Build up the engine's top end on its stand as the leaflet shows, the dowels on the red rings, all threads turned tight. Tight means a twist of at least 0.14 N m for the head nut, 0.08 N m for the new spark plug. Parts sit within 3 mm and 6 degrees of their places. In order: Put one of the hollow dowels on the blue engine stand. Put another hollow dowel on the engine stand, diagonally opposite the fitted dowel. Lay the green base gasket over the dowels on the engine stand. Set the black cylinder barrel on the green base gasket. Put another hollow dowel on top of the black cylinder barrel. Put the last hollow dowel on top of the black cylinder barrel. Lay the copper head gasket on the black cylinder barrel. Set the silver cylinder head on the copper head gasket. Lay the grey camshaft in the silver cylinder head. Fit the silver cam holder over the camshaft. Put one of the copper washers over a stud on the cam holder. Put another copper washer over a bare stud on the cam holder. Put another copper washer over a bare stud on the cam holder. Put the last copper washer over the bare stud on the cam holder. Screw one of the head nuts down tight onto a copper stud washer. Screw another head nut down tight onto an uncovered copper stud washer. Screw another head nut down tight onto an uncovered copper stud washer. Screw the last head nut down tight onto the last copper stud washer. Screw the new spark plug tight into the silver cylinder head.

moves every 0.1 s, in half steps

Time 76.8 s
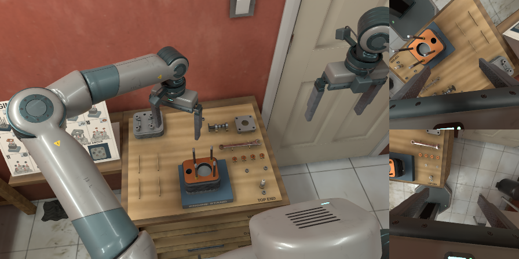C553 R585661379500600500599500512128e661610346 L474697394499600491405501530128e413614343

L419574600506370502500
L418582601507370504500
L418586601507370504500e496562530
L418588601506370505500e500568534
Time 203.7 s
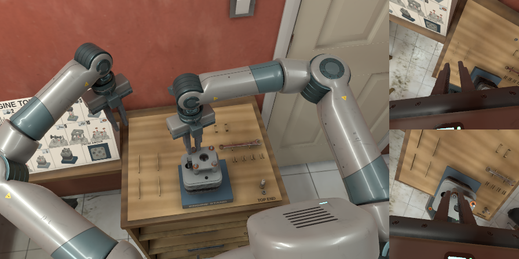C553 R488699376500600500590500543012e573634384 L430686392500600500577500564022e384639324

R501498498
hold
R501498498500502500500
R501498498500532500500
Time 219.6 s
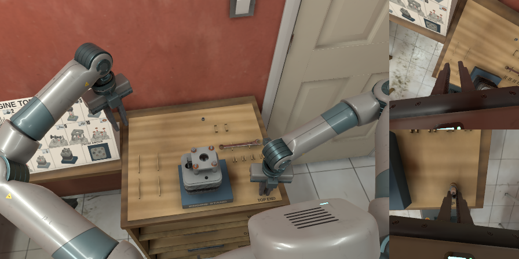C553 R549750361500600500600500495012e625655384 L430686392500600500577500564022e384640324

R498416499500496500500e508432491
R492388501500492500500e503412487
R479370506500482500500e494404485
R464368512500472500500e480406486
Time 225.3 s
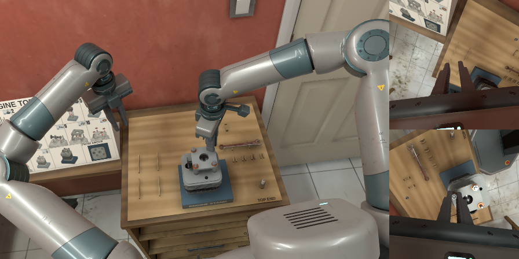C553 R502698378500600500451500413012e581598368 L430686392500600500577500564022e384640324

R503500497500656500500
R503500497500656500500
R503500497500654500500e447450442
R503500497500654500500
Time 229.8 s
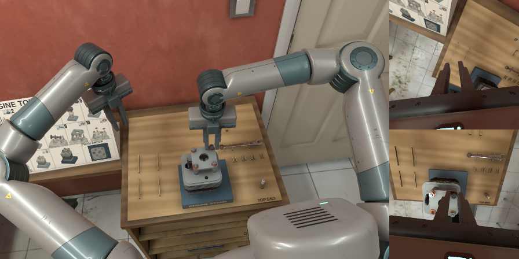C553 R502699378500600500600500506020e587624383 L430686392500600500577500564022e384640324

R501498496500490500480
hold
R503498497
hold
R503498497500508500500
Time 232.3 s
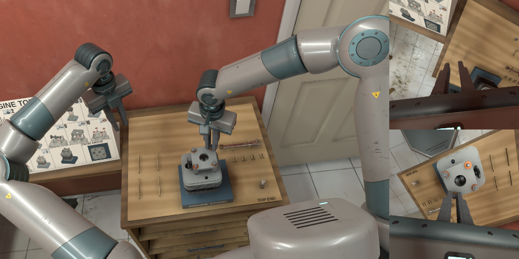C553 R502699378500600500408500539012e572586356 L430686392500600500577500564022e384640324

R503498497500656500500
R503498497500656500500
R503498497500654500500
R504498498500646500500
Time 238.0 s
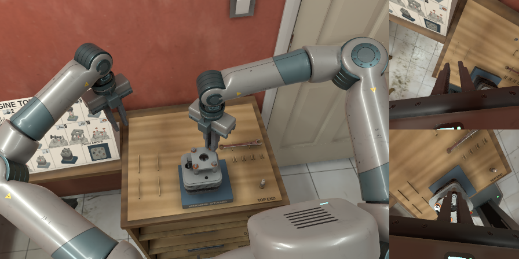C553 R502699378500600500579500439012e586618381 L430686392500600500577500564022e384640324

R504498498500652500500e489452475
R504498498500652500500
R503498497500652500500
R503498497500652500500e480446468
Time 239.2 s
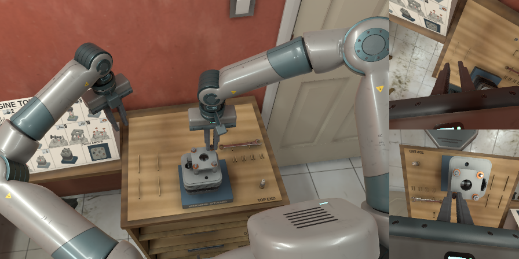C553 R502699378500600500400500503012e577593363 L430686392500600500577500564022e384640324

R503498497500652500500
R503498497498652499500
R503498497498652499500
R503498497498652499500
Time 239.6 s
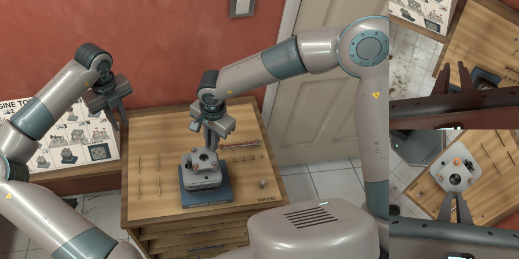C553 R502699378499600500433500574012e570585354 L430686392500600500577500564022e384640324

R503498497500652497500
R503498497500644497500
R501498498501608498500
hold
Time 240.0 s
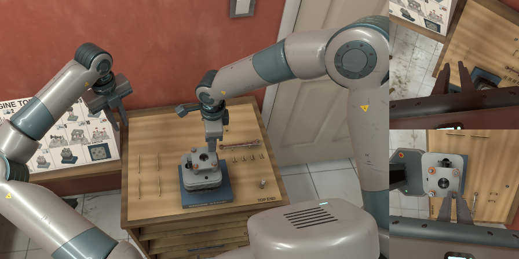C553 R502699378499600500502500600012e562579344 L430686392500600500577500564022e384640324

hold
R501498498500510500500
hold
hold
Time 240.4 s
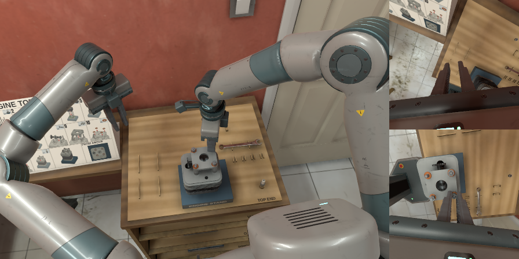C553 R502699378500600500514500599012e560579342 L430686392500600500577500564022e384640324

R501498498500500500510
R501498498500498500508
hold
hold
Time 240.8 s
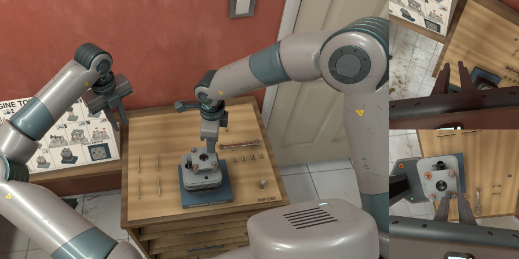C553 R502699378500600500514500599020e560579342 L430686392500600500577500564022e384640324

R504498498500492500500
R504498498500456500500
R503498497500412500500
R504498498500376500500
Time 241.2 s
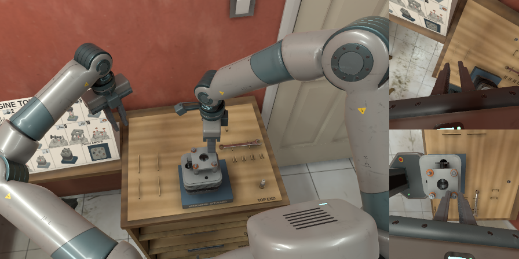C553 R502699378500600500497500600020e562580345 L430686392500600500577500564022e384640324

R501498498500358500500
R503498500500352500500
R501498498502350501500
R501498498502350501500
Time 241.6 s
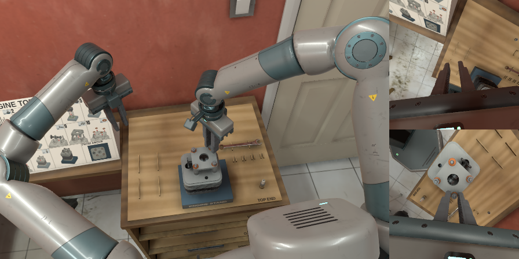C553 R502699378501600499436501577020e570586355 L430686392500600500577500564022e384640324

R501498498500350500500
R503498500500348500500e541560563
R503498500500348500500
R503500500499348502500
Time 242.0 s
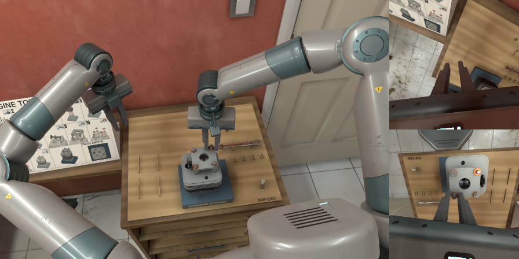C553 R502699378501600500400501497020e577594364 L430686392500600500577500564022e384640324

R501500498499348502500
R501498498500348500500e527564549
R503498500500348500500
R504498498500350500500
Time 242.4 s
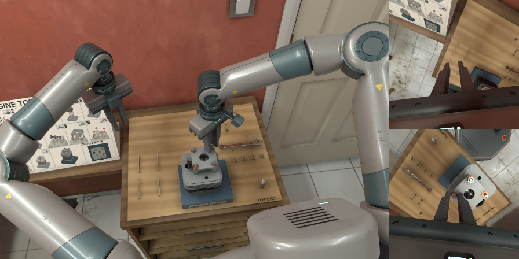C553 R502699378501600500433500426020e582603372 L430686392500600500577500564022e384640324

R503498497500350500500e516558537
R503498497500348500500
R501498498500348500500
R501500498500348500500e511556530
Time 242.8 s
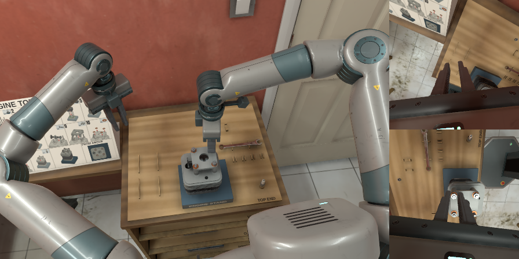C553 R502699378501600500507500400020e585612377 L430686392500600500577500564022e384639324

R501500498500348500500
R501500498500348500500
R503498497500348500500e505552522
R504498498500348500500
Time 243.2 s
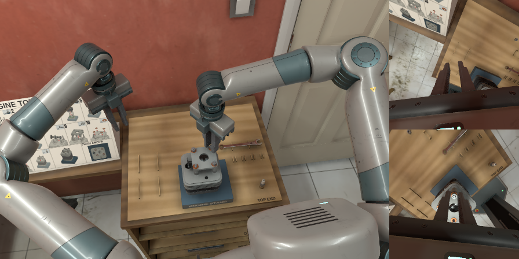C553 R502699378500600500577500436020e586620381 L430686392500600500577500564022e384639324

R504498498500348500500
R503498500500348500500e502546517
R501498498500356500500
R501498498500392500500
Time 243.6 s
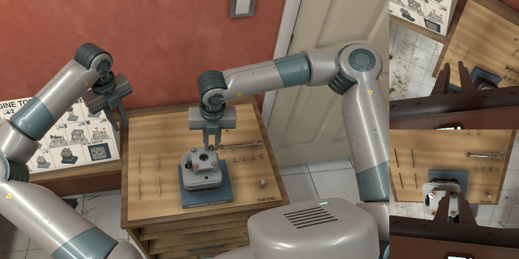C553 R502699378500600500599500510020e587627384 L430686392500600500577500564022e384640324

hold
hold
R503498497500490500480
hold
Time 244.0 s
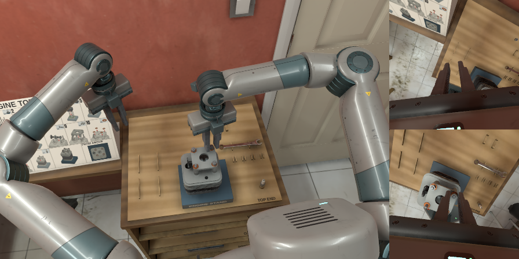C553 R502699378500600500593500537012e587629385 L430686392500600500577500564022e384640324

hold
hold
R503498497500508500500
R503498497500546500500
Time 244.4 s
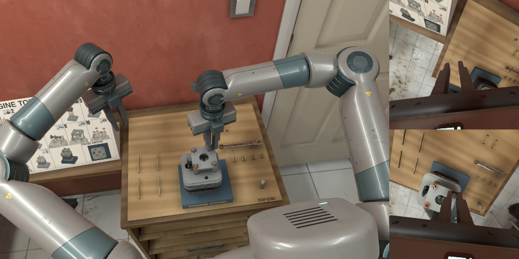C553 R502699378500600500593500536012e587629385 L430686392500600500577500564022e384640324

R503498497500588500500
R503498497500624500500e495466488
R503500497500642500500
R503498497500648500500
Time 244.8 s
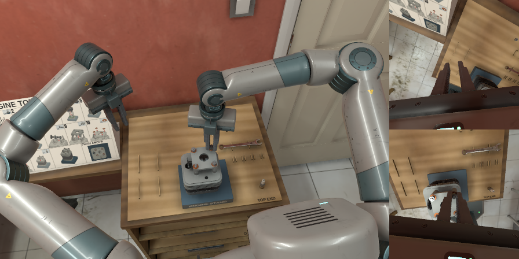C553 R502699378500600500599500485012e587625383 L430686392500600500577500564022e384640324

R503498497500652500500e491456482
R503498497500652500500
R503498497500652500500e490452478
R503498497500652500500
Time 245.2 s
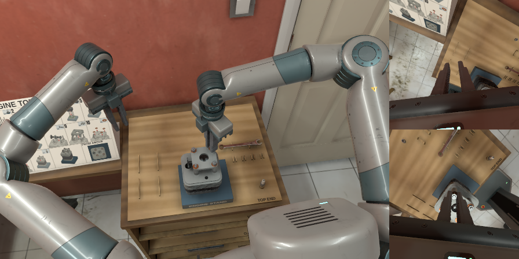C553 R502699378500600500549500413012e586617380 L430686392500600500577500564022e384640324

R503498497500652500500e485450474
R503498497500652500500
R503498497500652500500
R503498497500652500500e480448468
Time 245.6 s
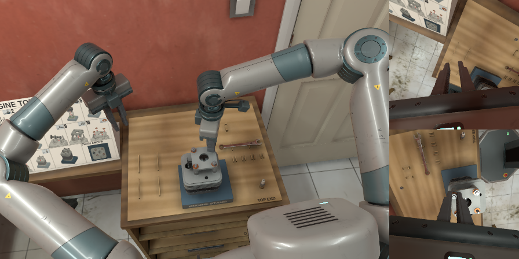C553 R502699378500600500471500404012e584609376 L430686392500600500577500564022e384639324

R503498497500652500500
R503498497500652500500
R503498497500652500500e472446458
R503498497500652500500
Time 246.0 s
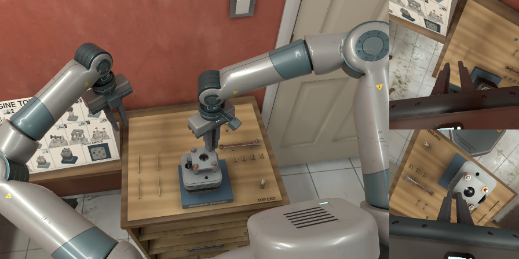C553 R502699378500600500411500454012e581601370 L430686392500600500577500564022e384640324

R503498497500652500500
R503498497500652500500
R503498497500652500500
R503498497500652500500e449446442
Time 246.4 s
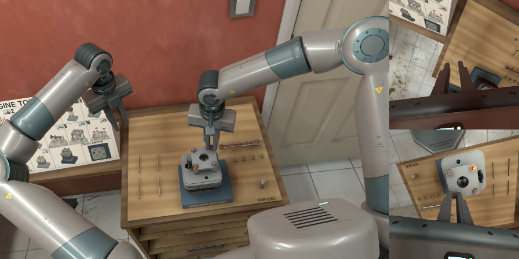C553 R502699378500600499405500532012e576592362 L430686392500600500577500564022e384640324

R503498497500652500500
R503498497500652500500
R503498497500652500500
R503498497500652500500
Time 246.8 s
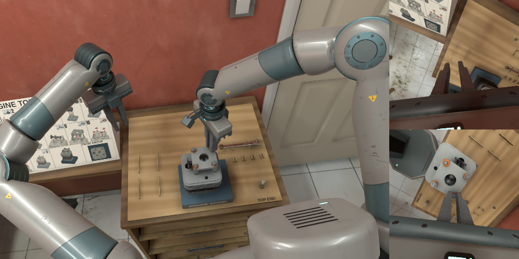C553 R502699378499600500458500591012e569584352 L430686392500600500577500564022e384639324

R503498497501644498500
R501498498501608498500
hold
hold
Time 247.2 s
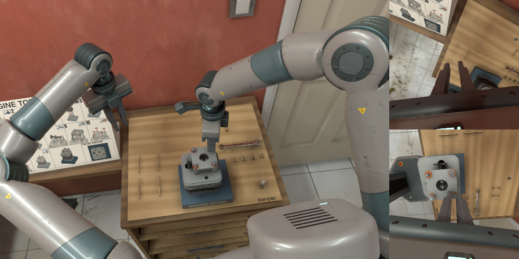C553 R502699378500600500512500599012e561579343 L430686392500600500577500564022e384639324

R501498498500510500500
hold
hold
R503498497500500500510
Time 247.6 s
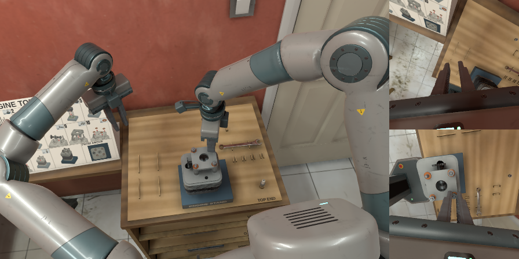C553 R502699378500600500514500599012e560579343 L430686392500600500577500564022e384639324

R503498497500500500508
hold
hold
R503498500500492500500
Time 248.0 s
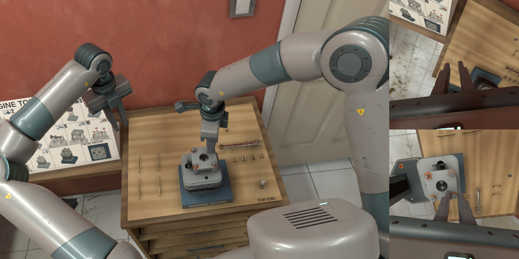C553 R502699378500600500515500599020e560579343 L430686392500600500577500564022e384639324

R503498500500454500500
R503498500500412500500
R503500497500376500500
R504500498500358500500
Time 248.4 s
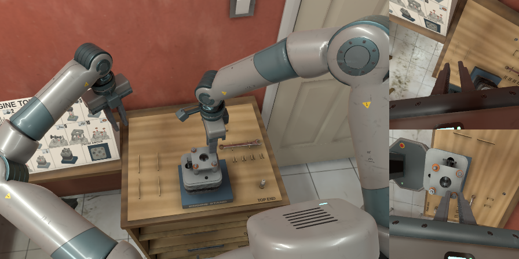C553 R502699378500600500471500596020e564581347 L430686392500600500577500564022e384639324

R504498498500352500500
R501498498500350500500
R501498498500350500500
R501498498500348500500
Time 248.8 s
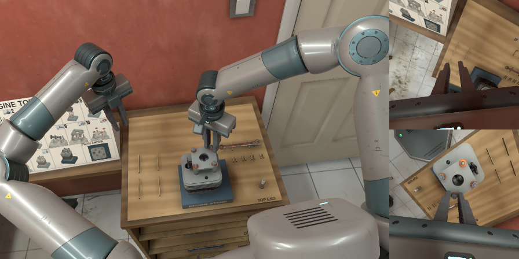C553 R502699378501600500411501546020e573588358 L430686392500600500577500564022e384639324

R503498500500348500500
R503498500500348500500
R503498500499348502500
R501498498499348502500
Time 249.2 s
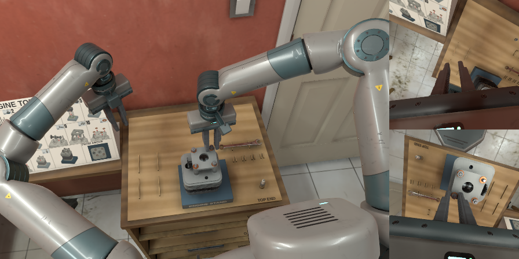C553 R502699378501600500406501467020e579597367 L430686392500600500577500564022e384639324

R501498498499350502500e527564546
R501500498500350500500
R501500498502350501500
R503498497500348500500
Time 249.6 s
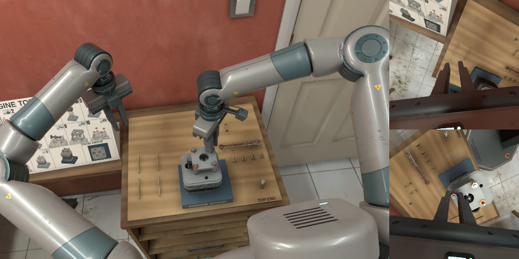C553 R502699378500600500458500409020e583606374 L430686392500600500577500564022e384640324

R504498498500348500500e516558534
R504498498500348500500
R503500500500348500500
R501500498500348500500e507554526
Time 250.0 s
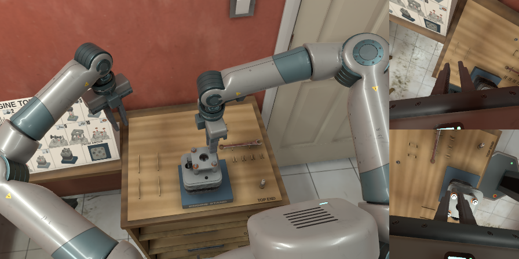C553 R502699378500600500536500407020e586615379 L430686392500600500577500564022e384640324

R501500498500348500500
R501498498500348500500
R503498497500348500500e502548520
R503498497500348500500
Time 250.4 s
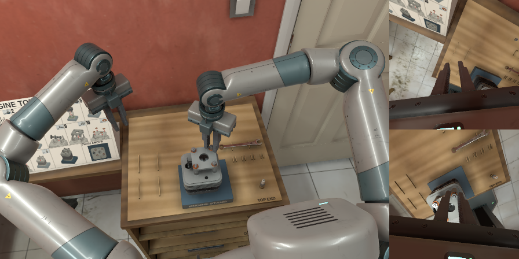C553 R502699378500600500588500452020e587623382 L430686392500600500577500564022e384640324

R503498497500348500500
R503500497500356500500
R503498500500392500500e499530510
R501498498500436500500
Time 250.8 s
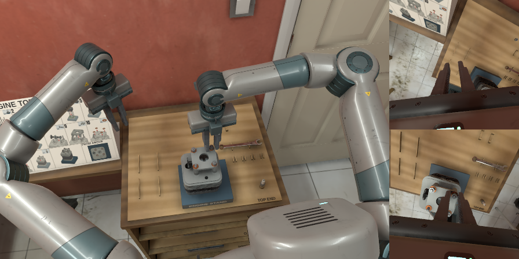C553 R502699378500600500595500530020e587629385 L430686392500600500577500564022e384640324

hold
R503498497500490500480
hold
hold
